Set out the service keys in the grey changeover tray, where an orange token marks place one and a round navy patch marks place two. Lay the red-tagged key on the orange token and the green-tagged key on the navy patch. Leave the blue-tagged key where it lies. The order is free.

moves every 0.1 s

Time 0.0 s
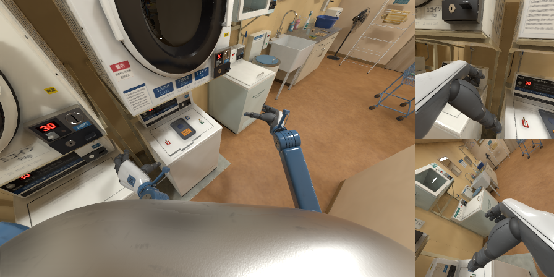C551 R566632406439523576579520558136t521485675i530648677m506649678r482650673l460647646e600664244 L413652339484559579589542486136t521515675i530352677m506351678r482350673l460353646e401655188

R500499499 L500499499
R500501499 L500501499
R500506499e500508501 L500507499e500508501
R499514499e500516501 L499515499e500517501
R499522499e499522501 L499522499e500523501
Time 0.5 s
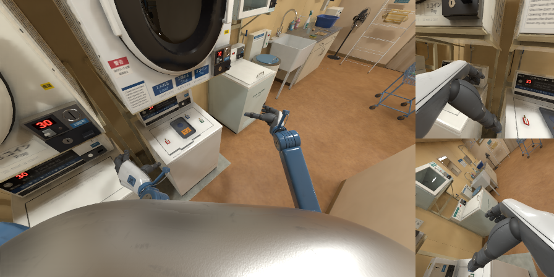C551 R566632406439523576579520558136t521485675i530648677m506649678r482650673l460647646e600662244 L413653339484559579589542486136t521515675i530352677m506351678r482350673l460353646e401654188

R500526499e498523498 L500526499e500522500
R500526499e498523498 L500526499e500522500
R499522499e499522500 L500523499e500522501
R499518499e500521501 L500520499e500522501
R500518499e500521501 L500519499e501522501
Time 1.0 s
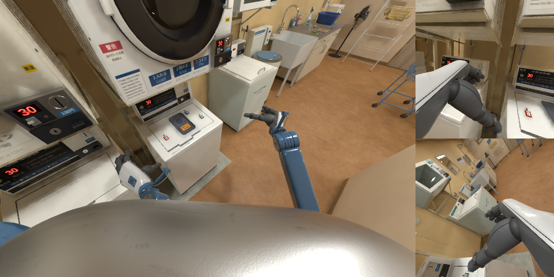C551 R566634406439523576579520558136t521485675i530648677m506649678r482650673l460647646e599663244 L413654339484559579589543486136t521515675i530352677m506351678r482350673l460353646e400654188

R500519499e500521501 L499519499e501522501
R500520499e500521501 L499520499e500522501
R499520499e500521501 L500520499e500522501
R499518499e500521501 L500519499e500522502
R500514499e501520504 L500514499e501523503
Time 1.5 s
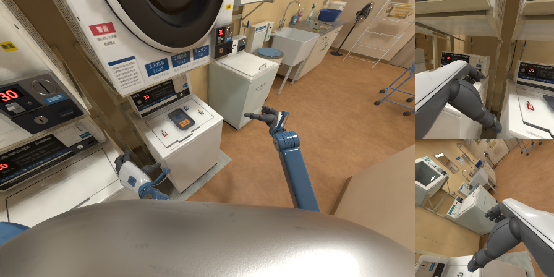C551 R566634406439523576579520558136t521485675i530648677m506649678r482650673l460647646e599664244 L413654339484559579589542486136t521515675i530352677m506351678r482350673l460353646e401655188

R500506499e502513504 L500507499e501516503
hold
hold
hold
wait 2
Ri499500500m500495500
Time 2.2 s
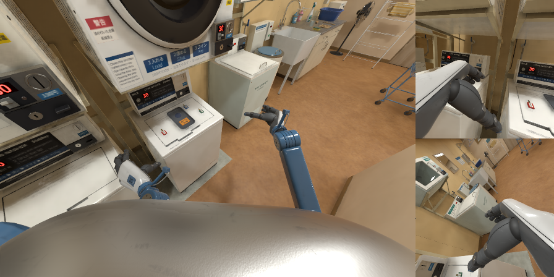C551 R566632406439523576579520558136t521485675i530648677m506649678r482650673l460647646e600664245 L413652339484559579589542486136t521515675i530352677m506351678r482350673l460353646e401655188

Ri496500500m500466495r500478502l501493503
Ri494500500m501428470r500439488l503462509
Ri494500499m502430444r503414448l509420487
Ri496500500m503459442r503438427l509420448
Rm502486467l505457436
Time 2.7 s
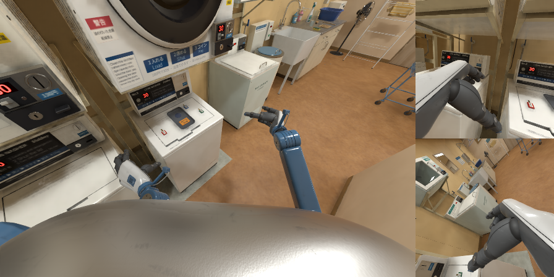C551 R566632406439523576579520558102t521484675i523645677m507569632r484565636l467577644e600664245 L413652339484559579589542486136t521515675i530352677m506351678r482350673l460353646e401655188

Ri499503499m501496489r501498479
Rm500498492r501500496l500504487
Rr501500497l501502495
R498499499t500501501i500498501r500501494l501500496
R491500503499500499500t500505501i500495501
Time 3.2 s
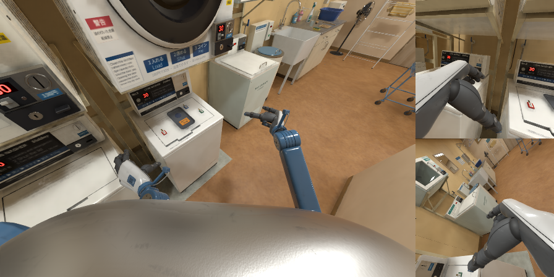C551 R566632406439523576579520558100t521484675i522648676m508562606r486556598l470556587e600664245 L413652339484559579589542486136t521515675i530352677m506351678r482350673l460353646e401655188

R482500507498499497500t500508501i500493501
R469502514497499494500t500510501i500491501
R459504519495498492500t500510500i500491500e478501534
R451505522494498492500t500510500i500490500e475499540
R450505523494498492500t500510500i500490500e473497541
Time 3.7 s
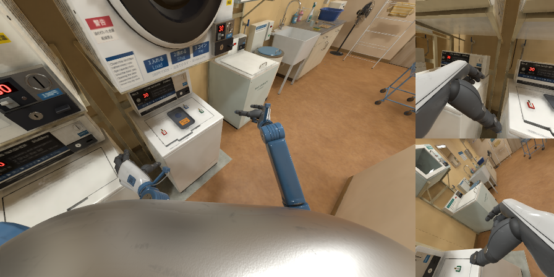C551 R552634413440533573580516558078t522499677i522634678m508562605r486557594l470555585e591664258 L413652339484559579589543486136t521515675i530352677m506351678r482350673l460353646e401655188

R449506523493498491500t499510500i499490500e473495542
R450506523493498491500t500510500i500490500e488488546
R451508523493498491500t500510500i500490500e493484547
R452509524494498491500t500510500i500490499e496480549
R451509525494497492500t500510496i500490493e498476552
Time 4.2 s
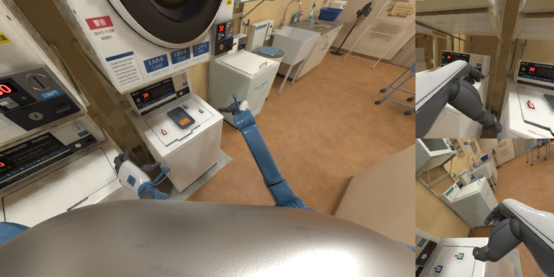C551 R526640425444550566580511559054t521515677i522617678m508562605r486557594l470555585e583658280 L413652339484559579589542486136t521515675i530352677m506351678r482350673l460353646e401655188

R452510525493497491500t500509490i500490487e503468557
R453513525493497491500t501509483i502491482e498466556
R455514526493498491500t501505488i501497491e492464553
R456517526493497492500t500503492i501497493e478469546
R458518527493497491500t501504494i501497497e466474538 L500499499
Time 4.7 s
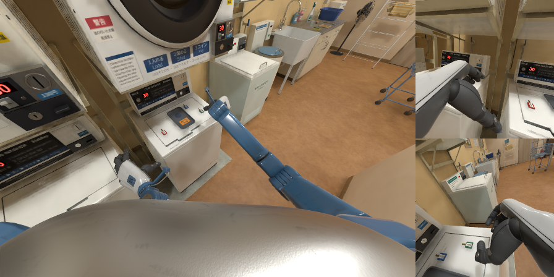C551 R500649439452566557579504561032t523529660i523602659m508562605r486557594l470555585e578642307 L414652339484559579589542486136t521515675i530352677m506351678r482350673l460353646e401655188

R459523527493497491500t500506498i500496500m500500499r500500499l500501499e457478531
R463525528493498492500t500500499i500500499m500500501r500501500l500501500e455477528
R471527525494498493500t500501500i500500499m500500501e460479522
R480527522496499495500t500503503i501494497m500500498r500500498l500500498e467483516
R490522515498500497500t501501498i500499500m501500500r500499500l500499500e478489509
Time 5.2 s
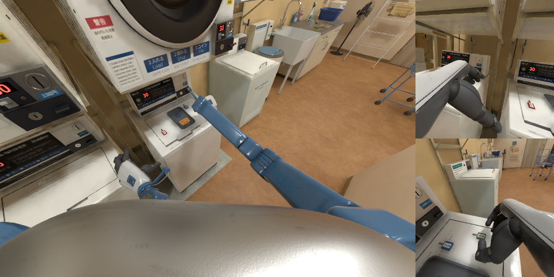C551 R484662452459578548577501564026t523533657i524600656m508562606r486558594l470556585e558632320 L414652339484559579589542486136t521515675i530352677m506351678r482350673l460353646e401655187

R496515508i500502500m500500501
R500507503r500500501
Ri500501500
hold
hold
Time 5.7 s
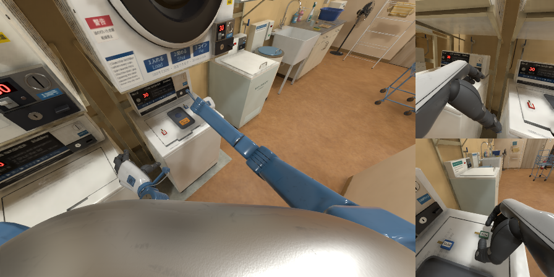C551 R482668456461579547577500564026t524534655i524600656m509562606r486557594l469555585e555630321 L414652339485559579589542486136t521515675i530352677m506351678r482350673l460353646e401655187

hold
hold
R501498499
R502497498
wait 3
Rt500503500i500499500
R501500501
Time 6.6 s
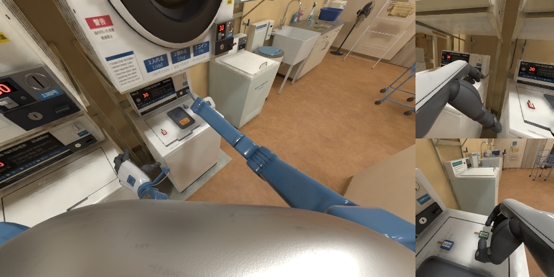C551 R482667455461579547577500564025t524534655i524599656m509562606r486557594l469555585e555631320 L414652339485559579589542486136t521515675i530352677m506351678r482350673l460353646e401655187

R501502502500499500500t500506499i500496499m500500497r500501498l501501498
R501503502t500501500i500498500m500500499r500501500l501500500
R501502502t500502499i500497499m500500499r500500499l501500499
R501502502501499500500t500498501i500500501m500500502r500500501l500500501
R501503502
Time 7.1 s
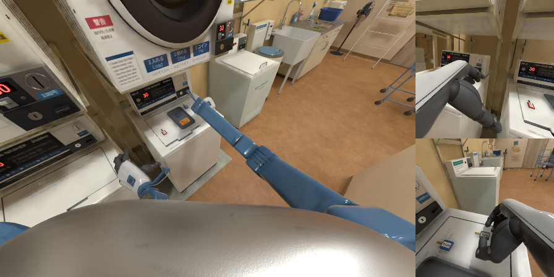C551 R482669457460579547576500565019t524538654i524596656m509562604r486557593l470555584e555630321 L414652339485559579589542486136t521515675i530352677m506351678r482350673l460353646e401655187

R501504502
R500503502500499501500t500499500
R501502501e501495504
R501503501e504493506
R502503502e504492507
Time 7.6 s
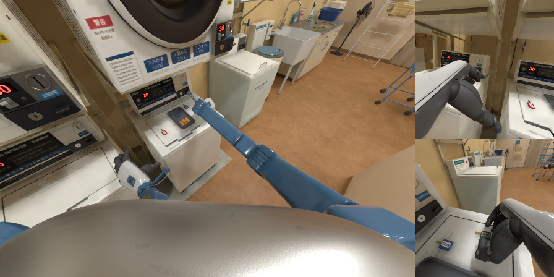C551 R482672458459579546575500566022t524536655i524597657m509562606r486557594l470556584e556629322 L414652339485559579589542486136t521515675i530352677m506351678r482350673l460353646e401655187

R502504502500499500500e503494506
R502502501e501495503
R501503500500499500500e499497502
R501504500
R501504500
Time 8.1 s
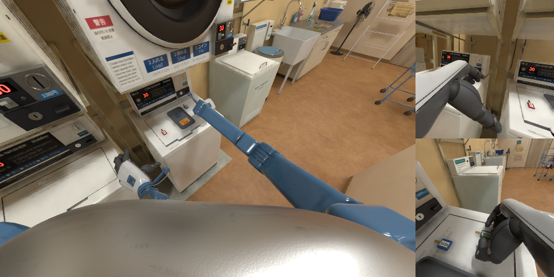C551 R483674460459579546574500567022t524536655i524597657m509562606r486557594l470556584e557627323 L414652339485559579589542486136t521515675i530352677m506351678r482350673l460353646e401655187

R501503500
R501503500
R502503500
R501503500
R501503500
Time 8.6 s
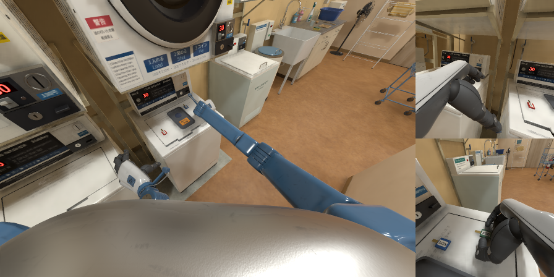C551 R483677460459579546574500567022t524536655i524597657m509562606r486557594l470556584e556627323 L414652339485559579589542486136t521515675i530352677m506351678r482350673l460353646e401655187

R501503500
R502503500
R502503500
R501503500
R501503501
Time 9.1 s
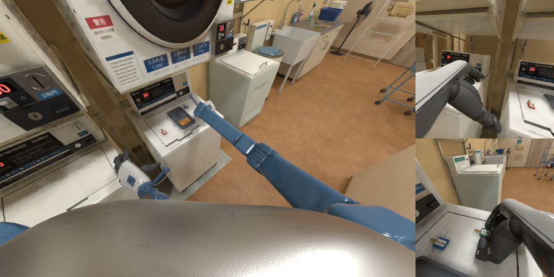C551 R483679461459579546574500567022t524536655i524597656m509562606r486557594l470556584e555627323 L414652339485559579589542486136t521515675i530352677m506351678r482350673l460353646e401655187

R501498499
hold
hold
hold
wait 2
Rt500502500i500499500
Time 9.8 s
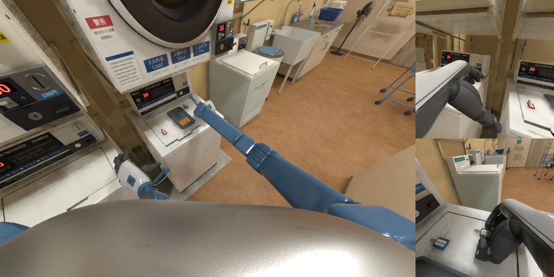C551 R483679461459579546574500567022t524536655i524597657m509562606r486557594l470556584e555628323 L414652339485559579589542486136t521515675i530352677m506351678r482350673l460353646e401655187

Rt500505500i500495500
Rt500505500
Ri500495500
Ri501495500
Rt500502500i501495500
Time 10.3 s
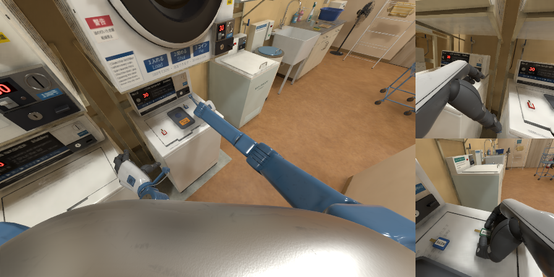C551 R483679461459579546574500567013t524542655i525590657m509562606r486557594l470556584e555627323 L414652339485559579589542486136t521515675i530352677m506351678r482350673l460353646e401655187

Rt500502500i500494500
Rt500503500i500494500
R500499499t500499500i500499499
Rt501501499i501497498m500500498r500500498l500500498
R500500499t501502498m500499495r500500496l501500496
Rt500504499i500496499r500500496l501501496
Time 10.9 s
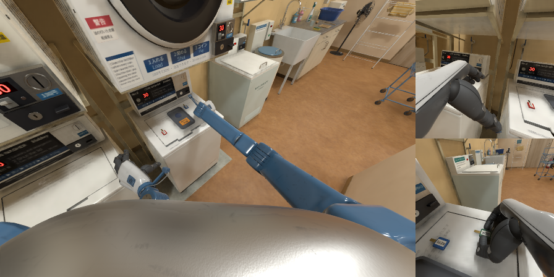C551 R483679461459579546574500567010t525542655i525587657m509562604r486557592l470556583e555627323 L414652339485559579589542486136t521515675i530352677m506351678r482350673l460353646e401655187

Rt500504499i500496499m500500495r500500496l501501496
Rm500500495r500500496l500501497
R501500499t500504499m500500496r500500496l500501497
Rm500500496r499501496l500501497
Rm500501496r499501497l500501497
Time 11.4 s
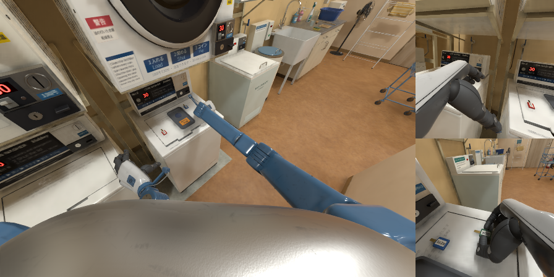C551 R483679461459579546574500567009t525543654i525586657m509561595r486557585l470558577e555627323 L414652339485559579589542486136t521515675i530352677m506351678r482350673l460353646e401655187

Rr500501497
Rm500502498r500502498
hold
R500495498
R500490498
R494482495500499500500
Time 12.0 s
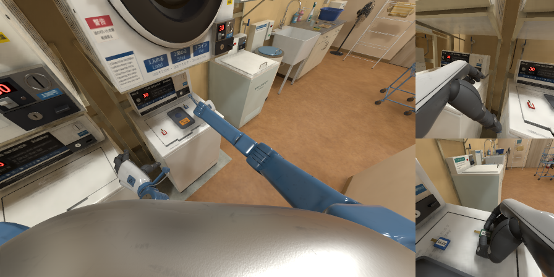C551 R483678460459579546574500567011t524543655i525586657m509563592r486559582l469558575e555628323 L414652339485559579589542486136t521515675i530352677m506351678r482350673l460353646e401655187

R487477492500498499500
R475475487500496499500t500503499i501497499m500500501e498489509
R465479484499495498500r500500501e496483512
R457484482499493498500t500504498e492479515
R453490481498492498500t500505498i500495498r500501500e490474518
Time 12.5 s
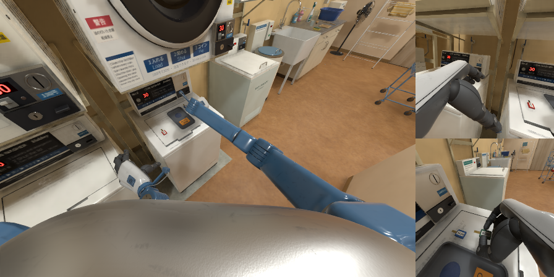C551 R468668454458580543570498572010t524543655i526586657m509563593r486559583l469558575e554623327 L414652339484559579589542486136t521515675i530352677m506351678r482350673l460353646e401655187

R453495481498492498500m500500499e489469520
R453499481498492498500r499501499e484466520
R457504483498493498500i501495498e481468516
R463507486498493498500e479473512
R475509490498495499500e482481507
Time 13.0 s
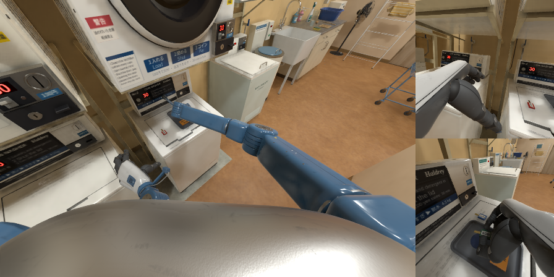C551 R446670445456582536561497580010t524543655i525586657m509563592r485560582l469558575e547608335 L414652339484559579589542486136t521515675i530352677m506351678r482350673l460353646e401655187

R486508494498496499500e487488504
R495505497e493493502
hold
Rt501504499r500500499
Rt501503499i501497498m500500501r500499500
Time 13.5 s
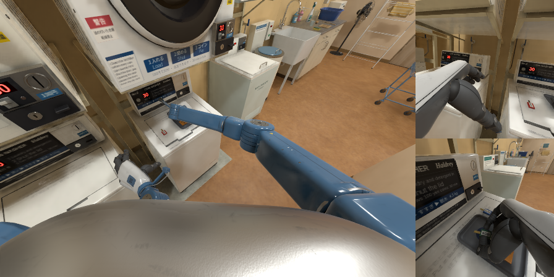C551 R442673444456583534558498582010t524543655i525586657m509563592r485560582l469558575e544605336 L414652339484559579589542486136t521515675i530352677m506351678r482350673l460353646e401655187

Rm500499503r500499502l501499502
Rr500499503
R501499500i500497499m500499503
R501500501
R502501502
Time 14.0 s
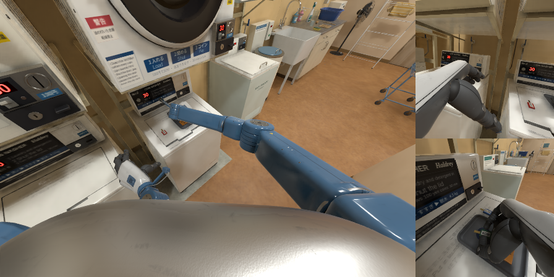C551 R442673444456583533558498582010t524543655i525586657m509562596r486559585l470557577e543605336 L414652339485559579589542486136t521515675i530352677m506351678r482350673l460353646e401655187

R502501503501500501500
R502501503
R502502502
R501503501
R501503500
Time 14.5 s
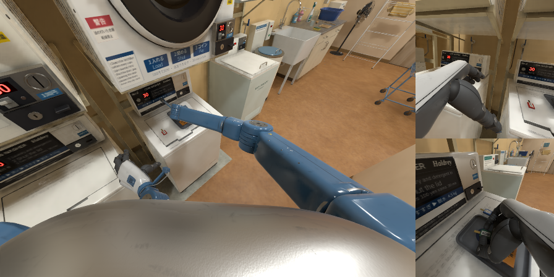C551 R442675446455583534558498582010t524543655i525586657m509562596r486559585l470557577e542605336 L414652339485559579589542486136t521515675i530352677m506351678r482350673l460353646e401655187

R500503499
R501503499
R501498499
hold
hold
